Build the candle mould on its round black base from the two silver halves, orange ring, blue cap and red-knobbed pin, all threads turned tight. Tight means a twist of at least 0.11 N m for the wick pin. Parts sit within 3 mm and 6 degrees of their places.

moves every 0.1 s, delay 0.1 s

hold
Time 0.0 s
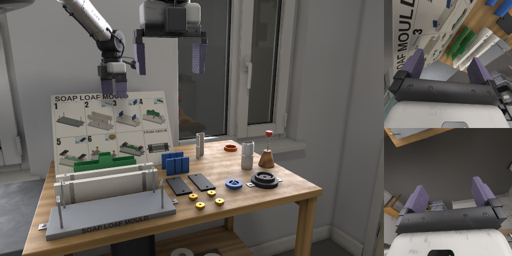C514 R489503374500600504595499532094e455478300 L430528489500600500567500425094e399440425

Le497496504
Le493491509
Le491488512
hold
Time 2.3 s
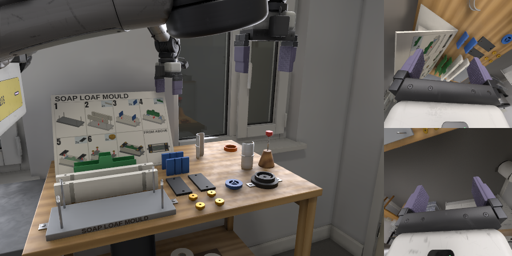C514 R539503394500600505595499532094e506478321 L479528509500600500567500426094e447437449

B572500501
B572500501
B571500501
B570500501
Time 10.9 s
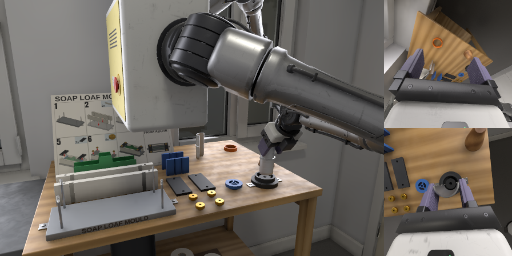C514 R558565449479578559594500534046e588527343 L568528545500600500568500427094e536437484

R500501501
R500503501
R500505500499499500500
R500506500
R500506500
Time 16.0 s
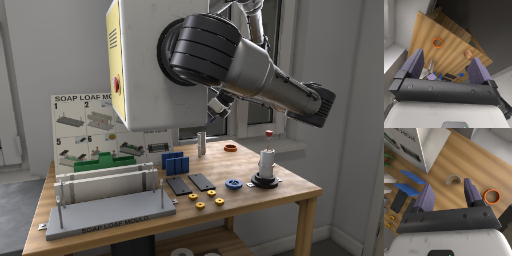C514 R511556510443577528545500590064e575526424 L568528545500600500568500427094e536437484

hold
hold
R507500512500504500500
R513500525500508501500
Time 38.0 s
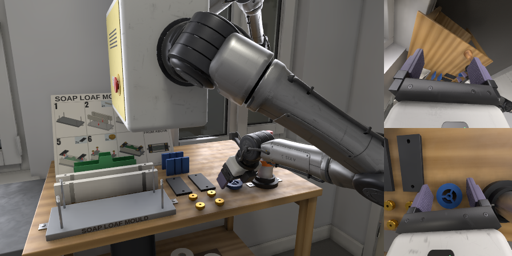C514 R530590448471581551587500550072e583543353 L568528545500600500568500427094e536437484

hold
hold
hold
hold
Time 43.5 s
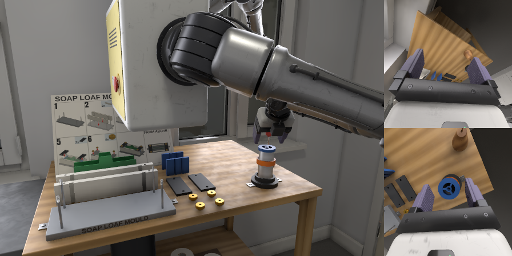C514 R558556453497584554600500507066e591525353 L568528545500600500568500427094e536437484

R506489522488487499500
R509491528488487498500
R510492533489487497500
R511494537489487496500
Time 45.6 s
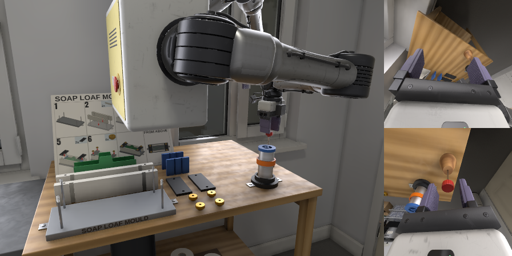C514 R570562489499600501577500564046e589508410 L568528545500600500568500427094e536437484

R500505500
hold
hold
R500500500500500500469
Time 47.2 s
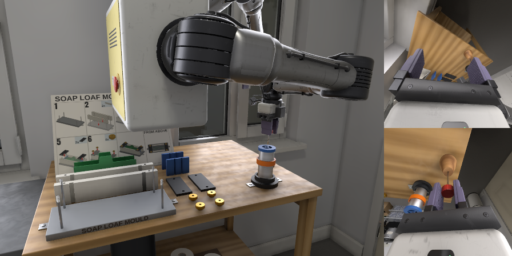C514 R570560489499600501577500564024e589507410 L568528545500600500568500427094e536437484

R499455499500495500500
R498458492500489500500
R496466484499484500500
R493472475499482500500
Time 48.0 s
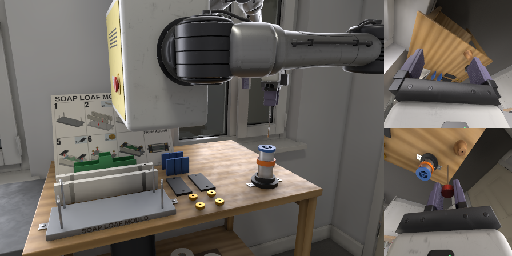C514 R565533473500600501546499589024e594491399 L568528545500600500568500427094e536437484

R488492460499481500500
R489496465499481500500
R490500470499482500500e504499478
R493505478500482500500e502501484
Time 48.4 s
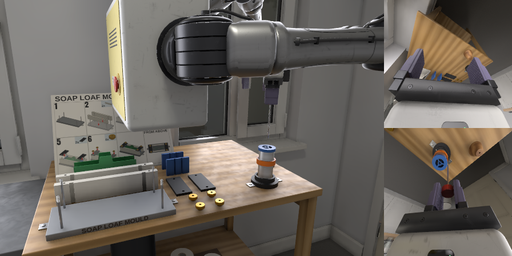C514 R559530457501600500519500598024e597489386 L568528545500600500568500427094e536437484

R496507486500483500500
R498505493499490500500
hold
hold
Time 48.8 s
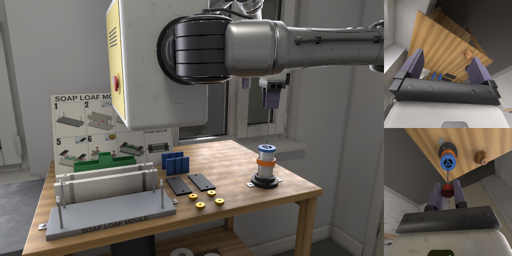C514 R558532452501600500500500600024e598490381 L568528545500600500568500427094e536437484

hold
R500503500
R500507500
R500510500
R500511500
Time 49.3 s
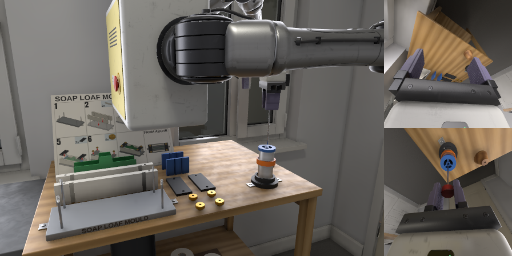C514 R558534452501600500500500600024e598492381 L568528545500600500568500427094e536437484

R500518500
R500525500
R500531500
R500534500
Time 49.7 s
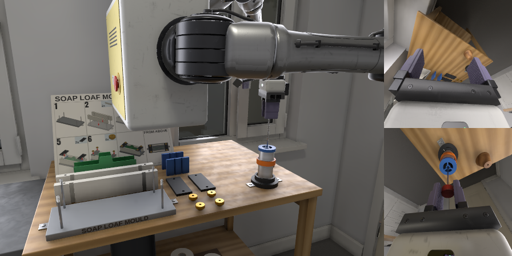C514 R558543452501600500500500600024e598498381 L568528545500600500568500427094e536437484

R500533500
R500528500
R500523500
R499520500
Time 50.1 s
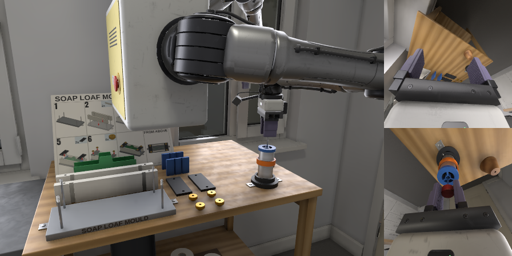C514 R558556452501600499500501600024e597506380 L568528545500600500568500427094e536437484

R499515500
R500510500
R500505500
R500501501501500501500
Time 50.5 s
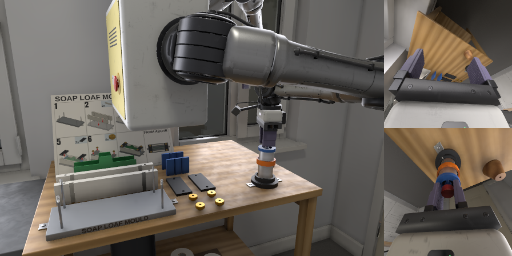C514 R558562452501600500500500600024e596509380 L568528545500600500568500427094e536437484

R500501501
hold
R500501501500503500500
R500501501500521500500
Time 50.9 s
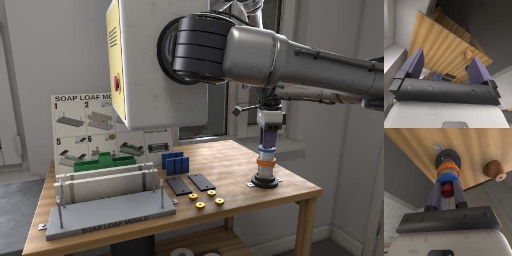C514 R558562452500600500500500600024e596509380 L568528545500600500568500427094e536437484

R500501501500541500500
R500501501500550500500
R500501501501552500500
R500501501500552499500e499508499
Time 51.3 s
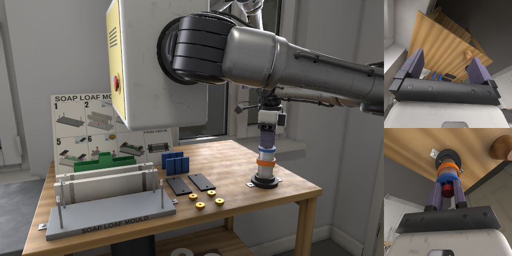C514 R558562452500600500556500583024e596513379 L568528545500600500568500427094e536437484

R500501501500552500500
R500501501501552500500
R500501501501552500500
R500501501500552500500
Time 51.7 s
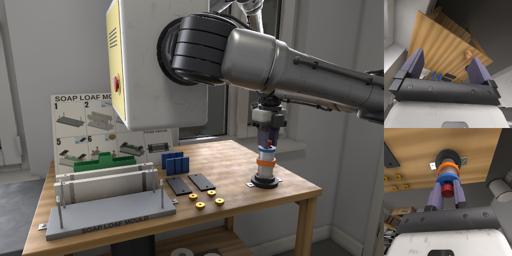C514 R558562452500600500595500531024e595516379 L568528545500600500568500427094e536437484

R500501501500553499500
R500501501500552499500
R500501501500552500500
R500501501500552500500
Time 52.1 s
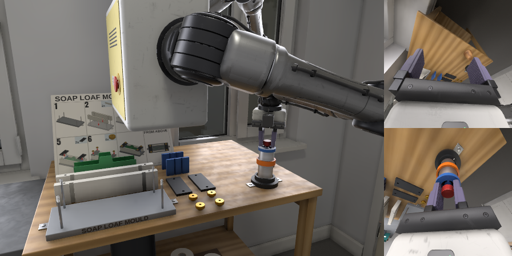C514 R558562452500600500585500448024e593523378 L568528545500600500568500427094e536437484

R500501501500552500500e496511500
R500501501500552500500e501499500
R500501501500552500500e501497500
R500501501500552499500
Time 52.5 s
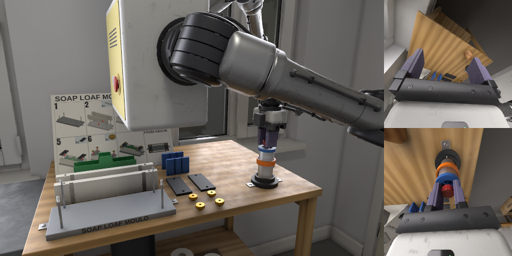C514 R557562452500600500534500406024e592525378 L568528545500600500568500427094e536437484

R500501501500553499500
R500501501500553500500
R500501501500549500510
R500501501500533500500
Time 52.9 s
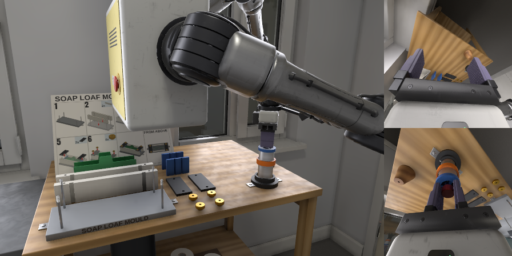C514 R557562452500600500450500413024e590531378 L568528545500600500568500427094e536437484

R500501501500515500500
hold
hold
hold
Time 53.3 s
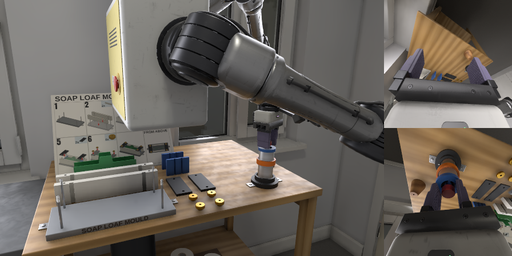C514 R557562452500600500433500426034e590532379 L568528545500600500568500427094e536437484

hold
R500500500500479500500
R500500500500458500500
R501499500500450500500
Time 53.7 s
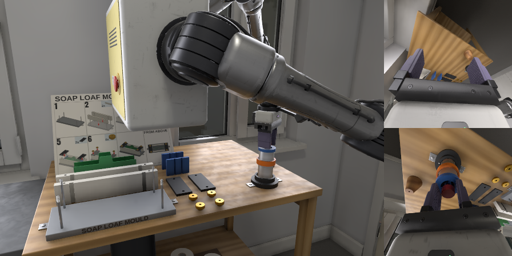C514 R558562452500600500458500409034e591529379 L568528545500600500568500427094e536437484

R500500499500449501500
R500500500500449501500
R500500500500449500500e506485500
R500499500500449500500
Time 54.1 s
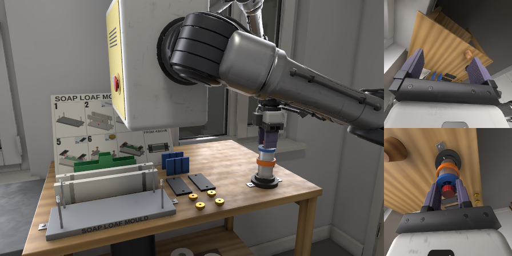C514 R558562452500600500523500403034e592525378 L568528545500600500568500427094e536437484

R500499500500449500500
R500500500500449500500
R500500500500449500500
R500500500500449501500
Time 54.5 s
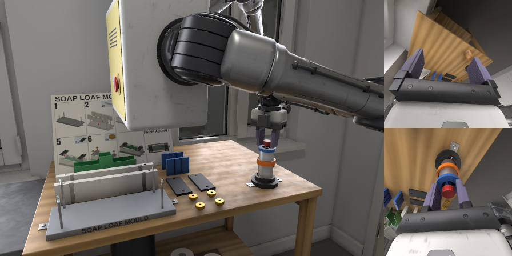C514 R557562452500600500584499446034e594519379 L568528545500600500568500427094e536437484

R500500500500449501500
R501500500500449500500e503486502
R500500500500449500500
R500500500500449500500
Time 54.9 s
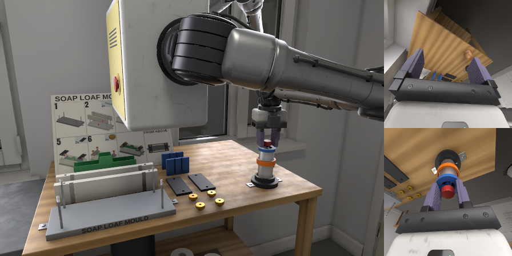C514 R558562452500600500598500520034e596514380 L568528545500600500568500427094e536437484

R500500500500449500500
R500500500500449500500
R500500500500449500500
R500500500500449501500
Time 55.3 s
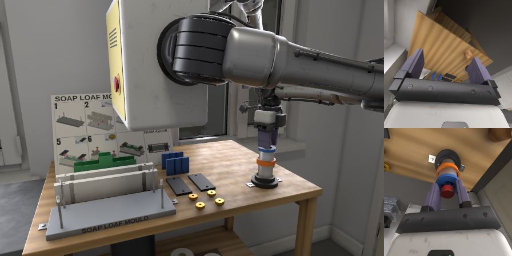C514 R558562452501600500549500587034e596509380 L568528545500600500568500427094e536437484

R500499500500449501500
R500500500500449500500
R500500500500449500500e501488503
R500500500500449500500
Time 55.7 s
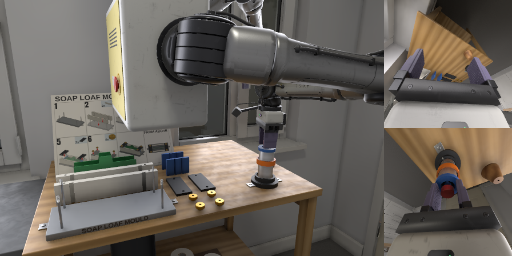C514 R558562452500600500475500597034e597505381 L568528545500600500568500427094e536437484

R500500500500452500480
R500500500500468500500
R500500500500489500500
R500500500500517500500
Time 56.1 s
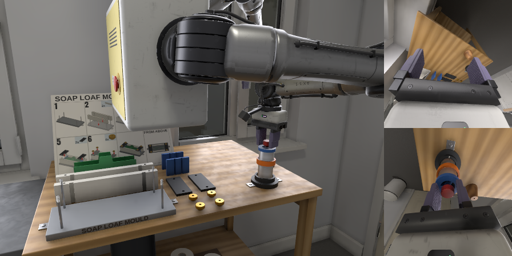C514 R558562452500600500434500575034e597502382 L568528545500600500568500427094e536437484

R500500500500540500500
R500500500500550500500
R499500500500551500500
R499500500500551500500e499508499
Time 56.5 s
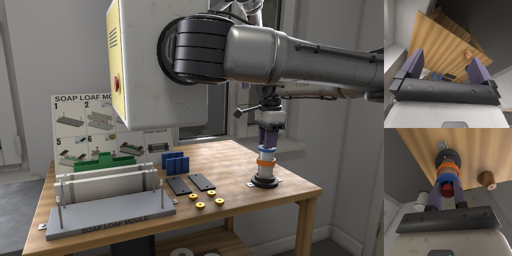C514 R558562452500600500485500599024e597505381 L568528545500600500568500427094e536437484

R499500501500551500500
R499500501500551500500
R499500501501551500500
R499500501501551500500
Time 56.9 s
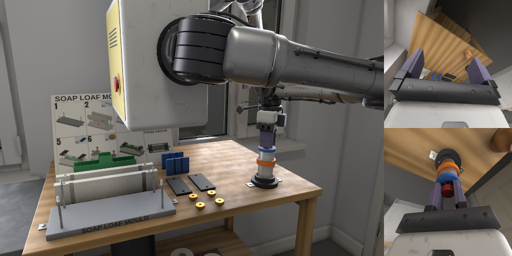C514 R558562451500600500558500582024e597509380 L568528545500600500568500427094e536437484

R499500501501551500500
R500500502501551500500e498508500
R500500502500551500500
R500500502500551500500
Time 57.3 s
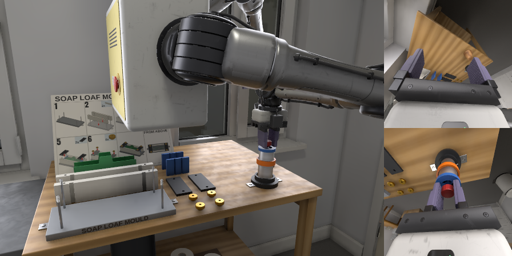C514 R558562451500600500598500519024e596513379 L568528545500600500568500427094e536437484

R500500502501551499500
R500500502501551499500
R500500502501552500500
R501500502500551500500
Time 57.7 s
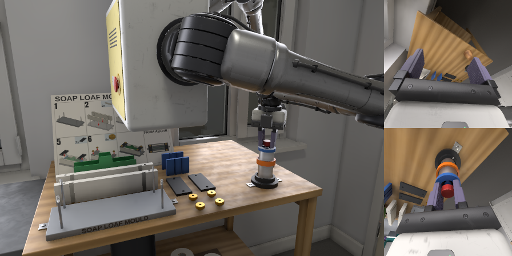C514 R557562451500600500579500438024e594519379 L568528545500600500568500427094e536437484

R501500502500551500500
R501500502500551499500
R501500501500551499500e497510499
R501500501500552499500
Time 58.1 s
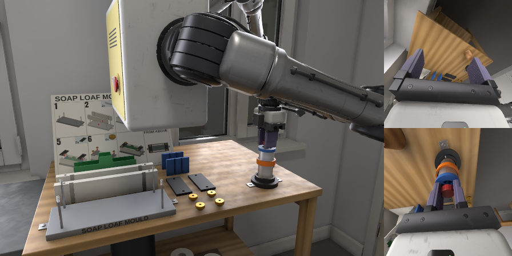C514 R557562452500600500514500401024e593525378 L568528545500600500568500427094e536437484

R501500501500552499500
R501500501500551500500
R501500501500547500510
R501500500500532500500
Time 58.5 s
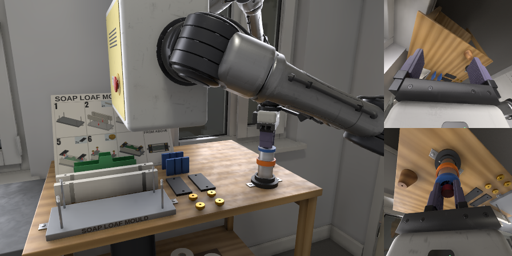C514 R557562452500600500443500418024e590530378 L567528545500600500568500427094e536437484

R501500500500515500500
hold
hold
hold
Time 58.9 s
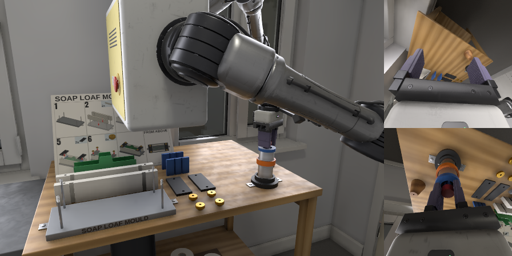C514 R557562452500600500433500426024e590532378 L568528545500600500568500427094e536437484

hold
hold
hold
R500500500500479500500
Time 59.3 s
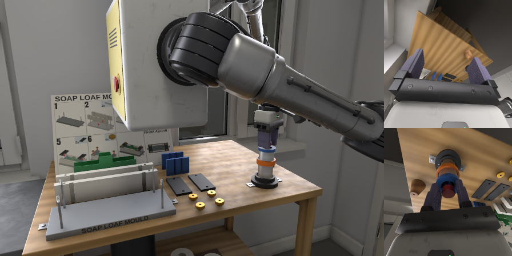C514 R558562452500600500433500426034e590532378 L568528545500600500568500427094e536437484

R500500500500458500500
R500499500500449500500
R500500500500449500500
R500500500500449500500
